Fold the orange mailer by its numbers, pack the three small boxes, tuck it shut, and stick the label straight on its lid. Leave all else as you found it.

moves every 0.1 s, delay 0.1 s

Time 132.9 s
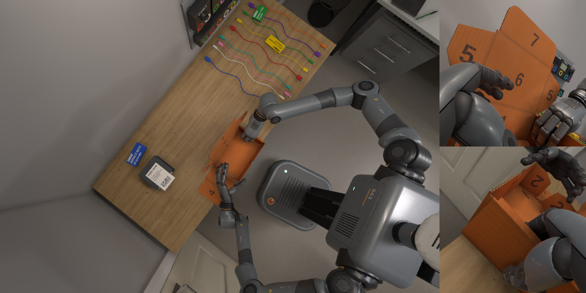C585 R534806294488599500453494412013t516543623i526573624m506570624r486567621e634736322 L515791246554520582571542443096t517515621i529393623m506392624r482392620e529727143

R500499497500506500500 L498505501t500491501i499510503m500507501r500503501
R500499498t500503499 L499503500t500479504i499513503m500509501
R500499499500501500500 L500503500t500481504i499510503m500507501
Rt501504499 Lt500506499i501493498m500496500
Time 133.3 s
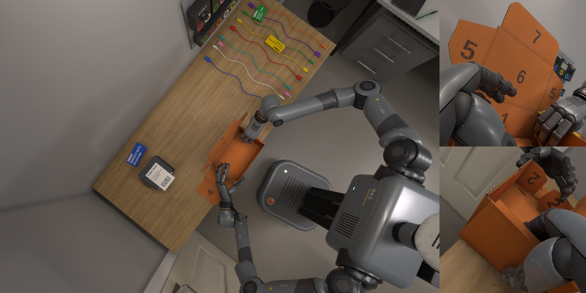C585 R534806294488599501448495415013t516542623i526573624m506571624r486568621e635737322 L515793246554521582571542443082t517502623i528405627m506400625r482395621e529728144

Rr500498499 Lt500510499
Rt501504499
Ri500499500m500499500
Rt501504499 Lr500500501
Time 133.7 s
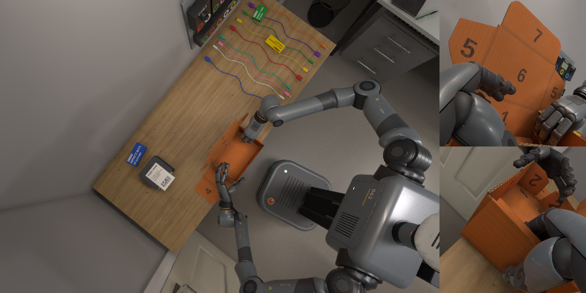C585 R534806294488599501448495415012t516544623i526573624m506571624r486568621e635736322 L515793247554520582571542443096t517512622i529398625m506394625r482395621e529728144

Rt501504499r500498500
R500500499t500504498m500499499
R501499499
hold
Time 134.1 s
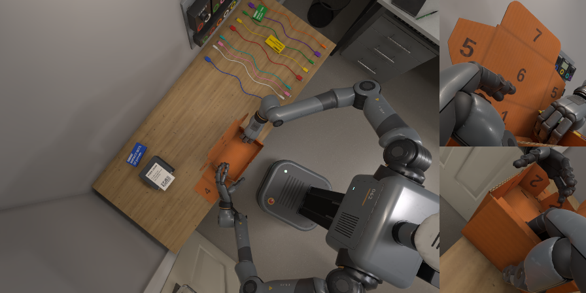C585 R534806293488599501448495415010t516545622i526573624m506570624r486567621e635736322 L515793247554520582571542443096t517512622i529398625m506394625r482395622e529728144

Ri500498500m500499500 Lr500500499
hold
hold
Rt501503499i500499499 L495489501498503497500
L490480501495505494500
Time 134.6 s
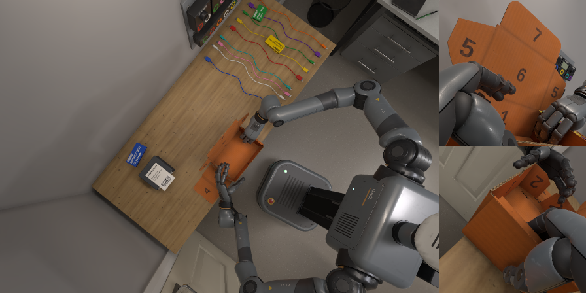C585 R534806293488599501448495415010t516545622i526572624m506570624r486567621e635736322 L515793247554520581571541443096t517512622i529398625m506394625r482395621e529728144

L488483502494505493500e489478503
L489491502494505492500
L490494502494505491500
Ri500499500 L491495501494504492500
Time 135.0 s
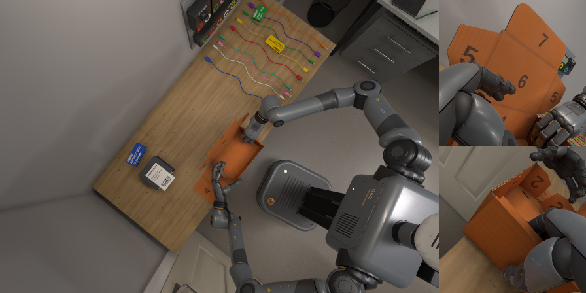C585 R534806293488599501448495415010t517545622i526572624m506570624r486567621e636737322 L509786247564520574570525433096t517512622i529398625m506394625r482395621e524719146

L495501500496503496500
L498506500499501499500
Rr500499500 L501509500501500500500
Rr500499500 L501509500502500502500
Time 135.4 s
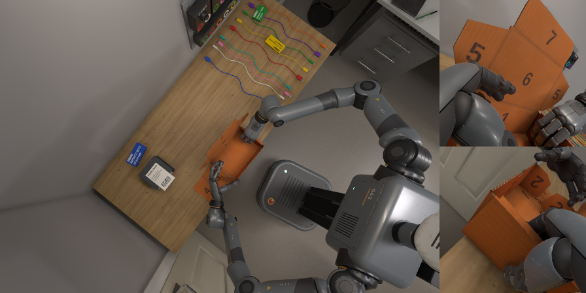C585 R534806293488599501448495415010t517545622i526572624m506570624r486567621e636737322 L508788247567520572569520430096t517512622i529398625m506394625r482395621e524719148

Rr500500499 L501509499505500506500
Rr500500499 L502511499507500509500
Ri500498500r500501500 L502513498508500510500t497500500r500500501
Ri500498501m500500501r500500501 L501512499508500510500t493499500
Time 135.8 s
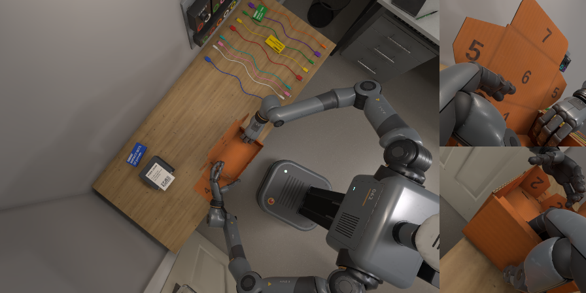C585 R534805293488599501448495415010t517545622i526572624m506570624r486567621e635737322 L509791247565520574565535433096t522513622i529398625m506394625r482394621e526726150

L501509500505500506500t493499500
Rm500501500r500498500 Lt496498500
Rt500503500m500500499r500497500
Lr500502500
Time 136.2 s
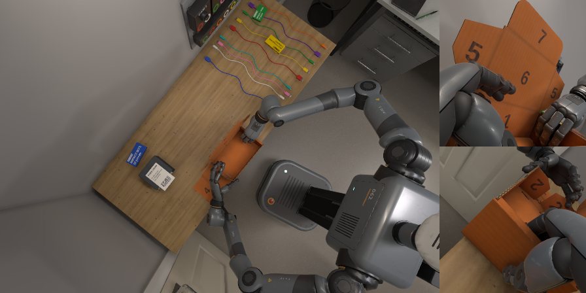C585 R534806293488599501448495415010t517545622i526572625m506570624r486566621e636737322 L509793247563521575563543435096t515512622i529398625m506394625r482393621e527729151

Ri500499499m500498500
Rm500497500r500498499 Lt500499501
Ri500500499m500496500r500498499
Rr500498499 Lt501498500
Rt500503498i500501500m500497500 Lt501497501
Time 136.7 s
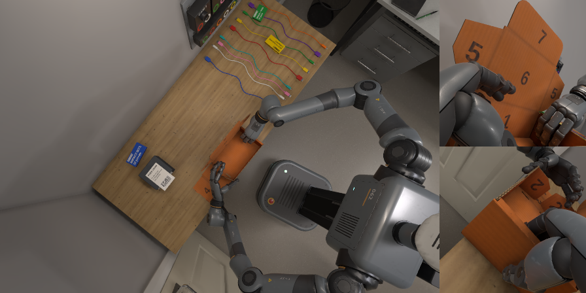C585 R534806293488599501448495415009t516545623i526571624m506568624r486565621e636737322 L509793247563521575563543435096t515513622i529398625m506394625r482394621e527729151

Ri500500501r500498500 Lt501497501
Ri500498501m500497500 Lt501497501
Rt500504498i500496500 Lt501498501
Ri500496499m500498499 Lr500502501
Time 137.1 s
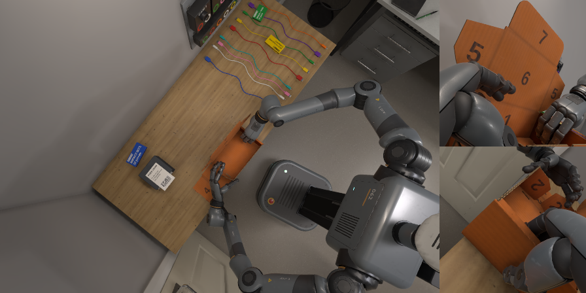C585 R534806293488599501448495415008t516544622i526571625m506566625r486564621e636737322 L509793246563521575563543435096t516512622i529397625m506394625r482394621e527729151

Rt501496501i500496500m500499500 L501503501
Ri500501500 L502503500
Rt502509497i500495499m500496499r500498499 L503503499
Rt503522490i499487496m500492497r500496499
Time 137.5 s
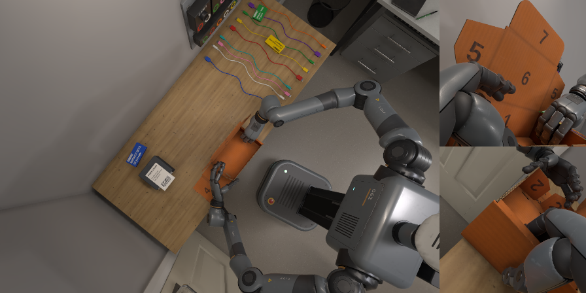C585 R534806293488599501448495415009t517541623i525569624m506566625r486563621e635737322 L509793246563521575563543435096t517510623i529397625m506394625r482395621e527729151

Rt504529484i499483494m500490496r500495498 Lt500501500
Rt504527485i499484495
Ri499484495m500490496 Lt500501500r500501500
Lt500501500
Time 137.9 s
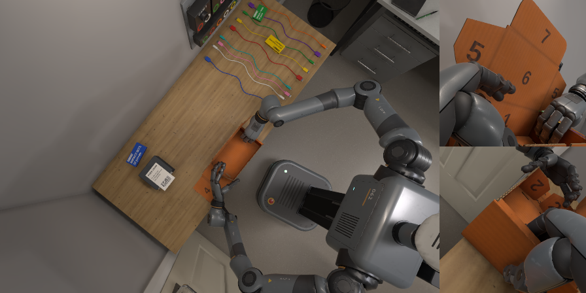C585 R534806293488599501448495415003t517546622i525566624m506564624r486562620e636737322 L510793246563521575563543435096t517511622i529397625m506394625r482395621e527729151

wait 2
R499501503500496500500 L506503499500496499500
R499501505500492500500 L513503497500492499500
R499501505500491500500 L516503496499491498500e504497480
R499500505500491500500 L516502496499491499500r500501501e504497482
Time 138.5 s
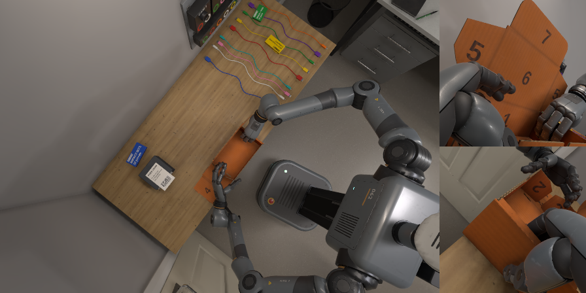C585 R534806294488599500454494411003t517546621i525567624m506564624r486561620e633736322 L513794246557521579567543440096t517512622i529397625m506394625r482394621e528728145

R499500505501491500500 L517501497499490499500
R499500504501491499500 L516500499500490499500
R499501503500490499500 L516500498500491500500
R498501503500491500500 L515500498500492500500r500499499
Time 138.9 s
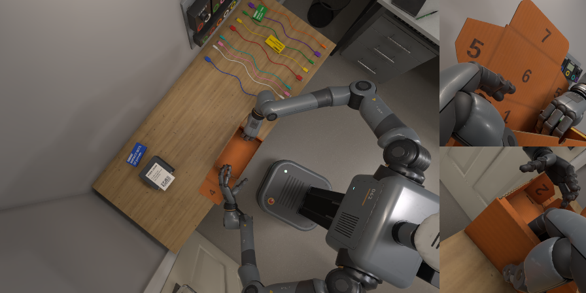C585 R533806296488599499467495406003t517546621i525567624m506564624r486561620e629736321 L520794245545521587576542450096t517512622i529397625m506394625r482395622e532729137

R499500502500494500500 L510500499500495500500
Rt504525486i499482494r500498500
hold
hold
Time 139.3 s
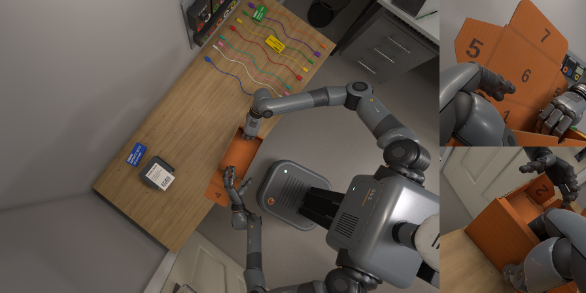C585 R533806297488599497473494404003t518546621i525567624m506564624r486561620e627736321 L523794245540521589579542455096t517512622i529397625m506394625r482394621e533730135

L506488497t500495501i500502500m500502499r500503500
L513477498500499498500t500490501i499507500m500508500r501509500
L519470510499497493500t500487501i499510500m500512500r501513500e499486488
L522470524498496488500t500492500i499508499m500513500r501512500e498491495
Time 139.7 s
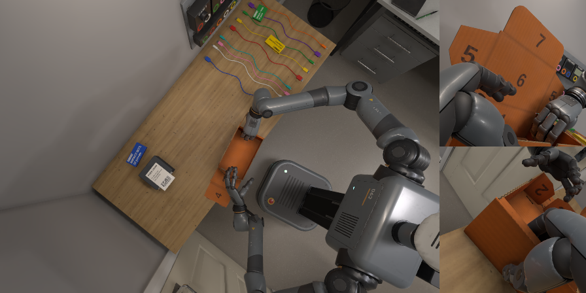C585 R533806297488599497473494404003t518546622i525567624m506564624r486561620e627736321 L525789244539521590580541456092t517508623i528401626m506398624r482398621e533727132

L525475535497495485500t500515496i499509499m500512500r501512500e498501504
L528483539497495484500t500518494i499510499m500512500r501512500e498509512
L531489540498496485500t500509498i499512500m500512500r501511500e497514522
L534494541498496488500t500494502i499506500m500505500r500505500e496516530
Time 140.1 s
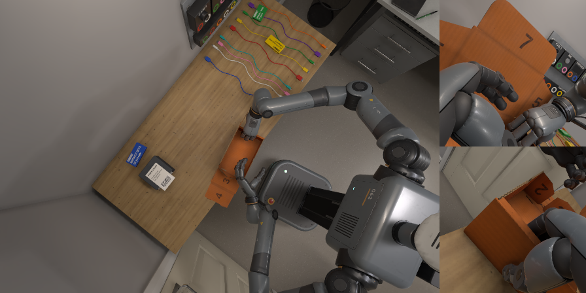C585 R533806297488599497473494404003t518546622i525567624m506564624r486561621e627736321 L536778258537516592589521461082t517512621i527414624m506414625r484415621e532727133

L535497541498497491500t500490503i500504500m500504500r500503500
L535500541498498493500t500491502
L532502539498498494500t500491500
L527504536499498495500t500488500
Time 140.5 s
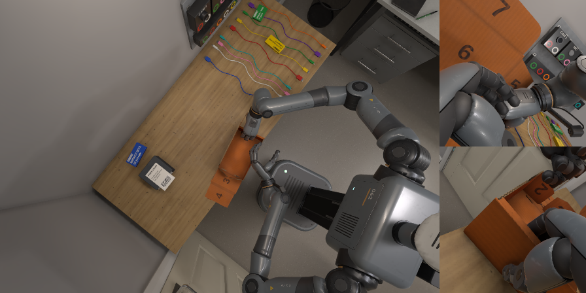C585 R533806297488599497473494404003t518546622i525567624m506564624r486561621e627736321 L552777278534512593593505465066t517504624i526422624m506422625r485421621e533738152

Rt503525486r500497499 L515509528t500489500
L503513518t500488500
L498509508499500500500t500498500i500502500m500501500
Lt501488499i499508499m500504499
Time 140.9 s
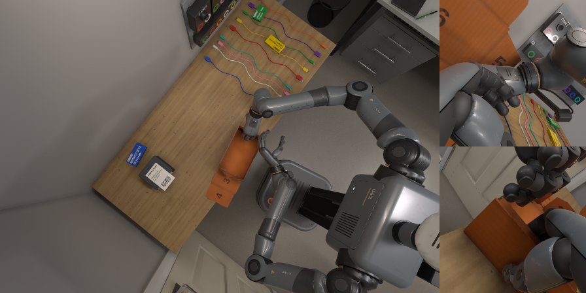C585 R533806297488599497473494404003t517546621i525567624m506564624r486561621e627736321 L558781289533512593594502466052t517490624i526422624m506422625r485421621e535743160

Lt500496500i500500501m500499500
Lt500498500i500498500m500499500
Rt502522489i499485495m500492497 L500501500t499500500i500496500
Rt501516493i499489497m500494498r500498500 L501504500500499500500t500499500e500501503
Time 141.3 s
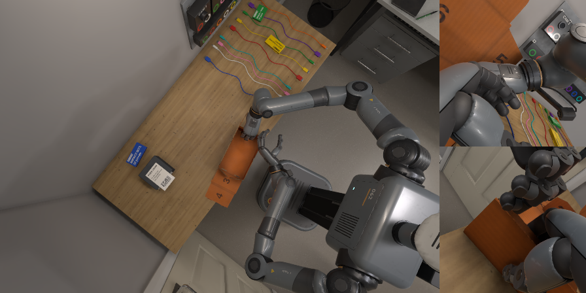C585 R533806297488599497473494404003t517546622i525567624m506564624r486561621e627736321 L557781289533512593594502466046t517486624i526423625m506422624r485421621e535743160

Rt500511495i499491497m500496498r500499500 L502507500t500499500
R500501500t500509496i500493498 L502507500
R500502500t500507498i500494499m500497499r500500499 L501506500
R500502500t499505498i500495499 L500505499
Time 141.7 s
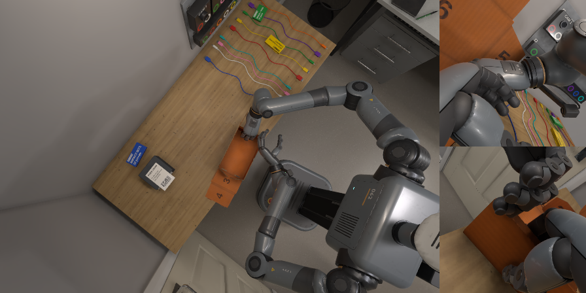C585 R533806297488599497473494404005t517544622i525567624m506564624r486561621e627736321 L558783289533512594594502467046t517485624i526422624m506422624r485421621e536744161

Rt499504498m500498499 L500505499
Rt499504498i500496499m500498499 L500506500
Rt500503499r500501501 L500507500
Ri500497499m500499500 L499508499
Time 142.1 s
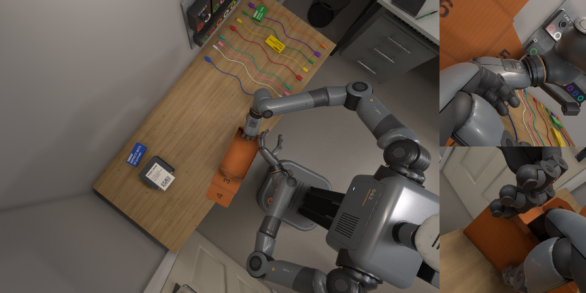C585 R533806297488599498473495404006t517543622i525567624m506564624r486561620e627736321 L558784289533512594594503467046t517485624i526422624m506422624r485422621e537744162

L499508499
R499502501r500499500
Rt500503499
hold
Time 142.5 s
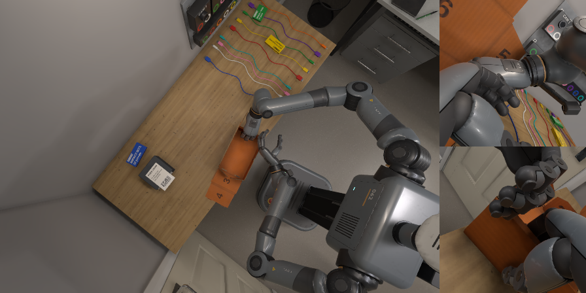C585 R533806297488599498473495404006t517543622i525567624m506564624r486561621e627736321 L558785289532513594594505467046t517485624i526422624m506422624r485422621e537745162

hold
Ri500497500 L499508499
Lr500500501
L500508499
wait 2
L500510499
L499512499r500500499
hold
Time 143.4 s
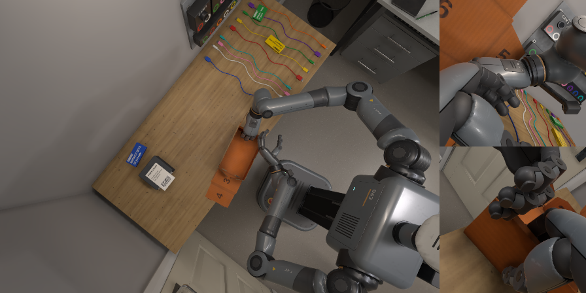C585 R533806297488599498473495404006t517543622i525567624m506564624r486561621e627736321 L558785289532513594594506467046t517485624i526422624m506422624r485422622e537745162

hold
R499501501t500502500i500498500m500499500 L500501500499499495500t500503500i500497500m500497500r500496500
R499500501t500501500i500499500 L499491498499500496500t500508500i501491500m500491500r499489500
Rt500499500i500501500m500501500r500501500 L495489490498503501500t500514500i501486500m500486500r499484499
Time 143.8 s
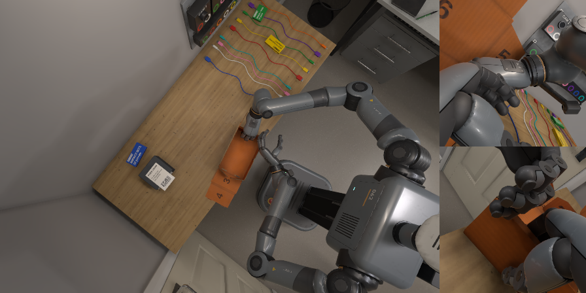C585 R533806297488599497474494404007t517543623i525568625m506564625r486561621e627736321 L558783289532513594594504467052t517488624i527419624m506419624r484418621e536744161

Ri500501500m500502500r500502500 L492490479496507507500t500517500i501485500m500483500r498481499
R500500499501500500500t500498500i500502500m500502500r500503500 L490495471495510510500t500516499i502484500m500483500r499487500e482470476
R500499499t500497500i500502500m500503500r500503500 L489497468495512512500t500517497i502484498m500483499r499489500e484468474
Rt500497500i500503500 L489499468495512513500t500517494i502484494m500483496r499486497e488470473
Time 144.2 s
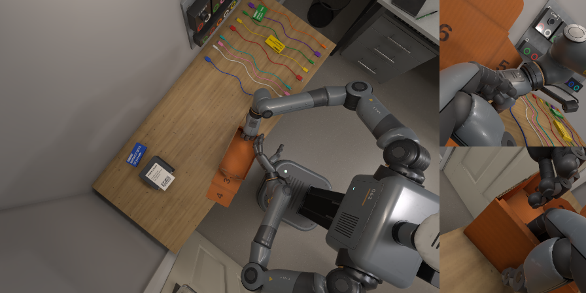C585 R533806297489599498474495404012t517540623i526570625m506567625r486564621e627736321 L554781277541525587588515454095t517508623i529397624m506397624r482398621e529732151

R500500501t500497500i500501500m500500499r500502500 L488500468495512514500t500518493i502486492m500486493r499486495
Rt500491501i500499500m500498500 L487500468494512514500t500517491i502486491m500487491r498481489
Rt500491501i500497500 L486500468494512514500t500517488i502483487m500483487r498482487
Rt500493501i500496500 L484501469495512514500i502487490m500486490
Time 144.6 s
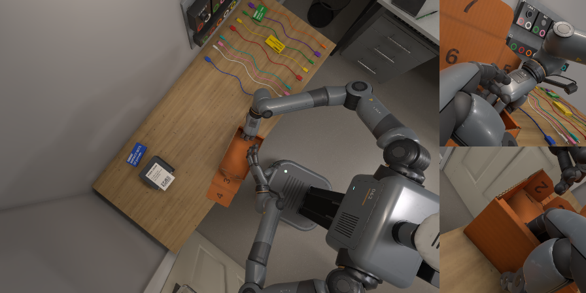C585 R533806297489599498474495404019t517532623i526570625m506566624r486566621e627736321 L549782263549542576573527438096t517531613i531378613m506377614r480376610e527720139

Rt500496500i500496500 L482502470494512513500r499493494
L481502470494511513500e503479479
L480502471495511514500i500499499m500499499e502477483
L481502472495512514500
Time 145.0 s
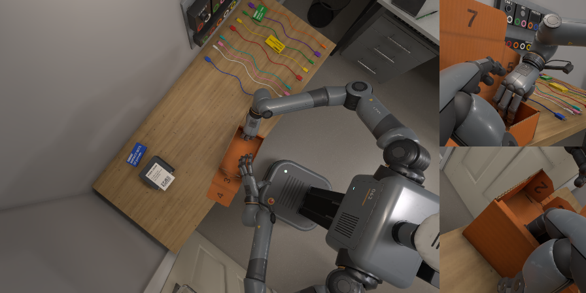C585 R533806297489599498474495404021t516529623i525566625m506566624r486566621e627736321 L542783251551557565558534426096t516537607i532371607m506369608r480369604e528713131

L481502471494512514500
L482502471494512514500
L482502471495512514500
L482502471495512513500
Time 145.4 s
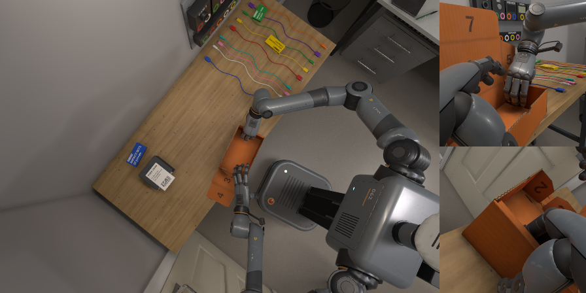C585 R533806297489599498474495404021t516528623i525566625m506566624r486566621e627736321 L533785236546574549532537413096t517537607i532370606m506369607r479369604e527698128

L482502471494512513500
L482502471494512514500
L482503471494512514500
L481504469494511514500e504487495
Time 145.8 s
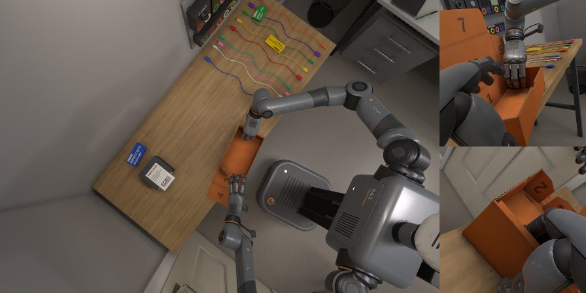C585 R533806297489599498474495404021t516528623i525566625m506566624r486566621e627736321 L524786222537587534509533406096t517537607i532370606m506369607r479369604e527688128

L480506468495511514500e506494491
L478513464495511513500e506502490
L476519461495510511500e505509491
L475523460495509510500e503509494
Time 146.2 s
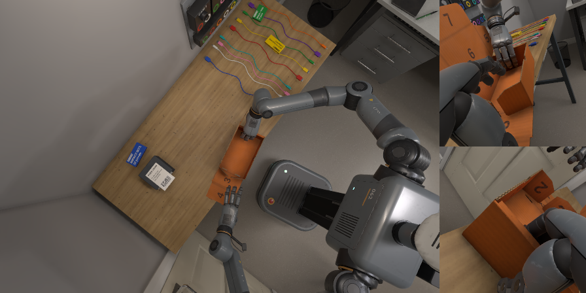C585 R533806297489599498473495404021t516528623i525566625m506566624r486566621e627736321 L514792206523595522488526404096t517537607i532370606m506369607r479369604e530689124

L475525460495509510500e501511497
L475526461496508509500e501515497
L475526461496508509500e499513500
L475525461496508510500
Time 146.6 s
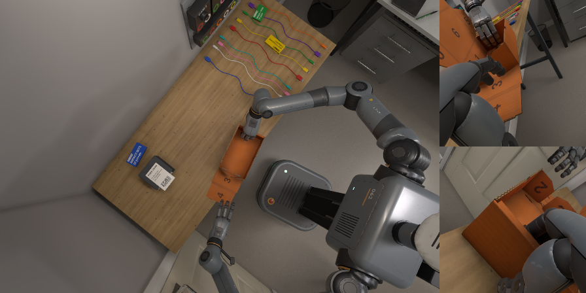C585 R533806297489599498474495404021t516528623i525566625m506566624r486566621e627736321 L503803188512598514472517405096t517537607i532370606m506369607r479369604e530694123

L477523464496507509500
L486515477497504505500
hold
hold
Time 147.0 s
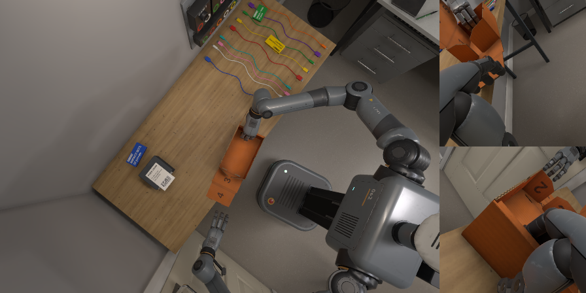C585 R533806297489599498474495404021t516528623i525566625m506566624r486566621e627736321 L496810178504599510465511407096t517537607i532370606m506369607r479369604e530697123

hold
hold
hold
Rt500494500i501505500m500506500r499506500 L501499508500501501500
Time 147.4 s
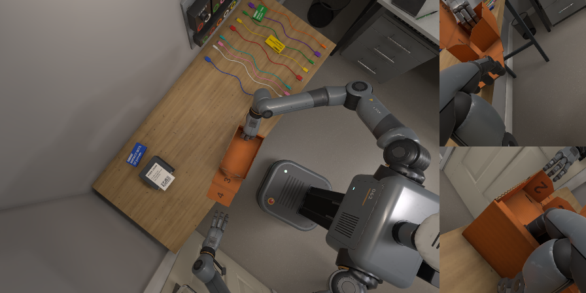C585 R533806297489599498473495404021t516528623i525566625m506566624r486566621e627736321 L496810178504599510465511407096t517537607i532370606m506369607r479369604e530697124

Rt500488500i501511500m500511500r499511500 L503498517
Rt500484500i501515500m500515500r499512500 L503497521499501501500
R501497500t500488500i501512500m500512500r499511500 L503498520499501501500
R501487500 L503498520500501501500
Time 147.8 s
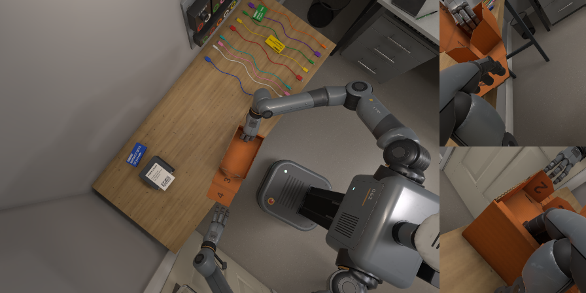C585 R533805297489599498474495404051t516514624i527581625m506581625r485579621e627735321 L497809186503600509463509407096t517537607i532370606m506369607r479369604e528697126

R502476499m500502500 L503497520500502501500
R504467498 L504497520500502501500
R504463495500501500500 L504497520500501501500
R497467484500505499500 L503497520500501501500
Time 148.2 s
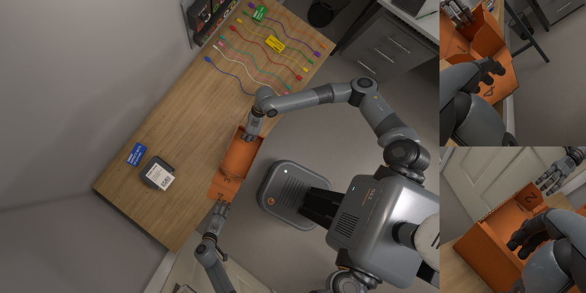C585 R534792296488599499473495404055t516511623i527583625m506583625r484583621e630731325 L499808195501600509461508408096t517537607i532370606m506369607r479369604e527697129

R490477471501509497500 L503498519500501501500
R484491461502512497500 L503498519500501501500
R481503460502512497500 L502498520500501501500
R487518473501508498500 L503497520499502501500
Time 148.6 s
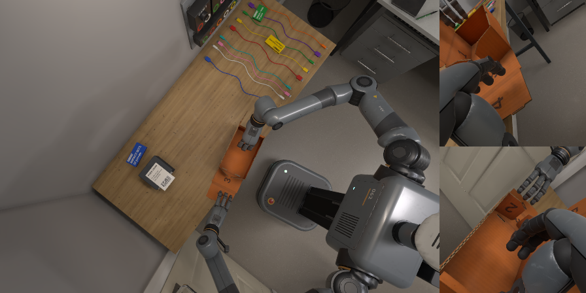C585 R528787281493600503458499409056t516511623i527583625m506583625r484583621e625732323 L500807203500600508459508409096t517537607i532370606m506369607r479369604e525697133

R495531489500504499500 L503498520499502502500
R499538499 L503497521
R500537501 L503497521500501501500
R501530500 L504497520e494498514
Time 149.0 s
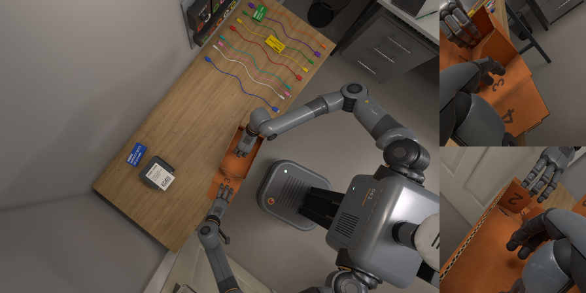C585 R527802278494600503455500411056t516511623i527583625m506583625r484583621e623738318 L501806212498600507457506410096t517537607i532370606m506369607r479369604e523697138

R500522500 L503498519500501501500
R500517500 L505498518
R501513500 L508499517
R502510501 L508500517
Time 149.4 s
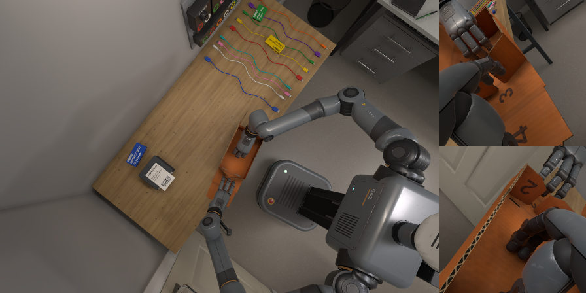C585 R527808278493600502455499411055t516511623i527582625m506583625r484583621e623740316 L503805220497600507456505410096t517537607i532370606m506369607r479369604e521696143

R501511501t501500500 L508501517
L507501517
L506501517
Ri500503501 L503501511
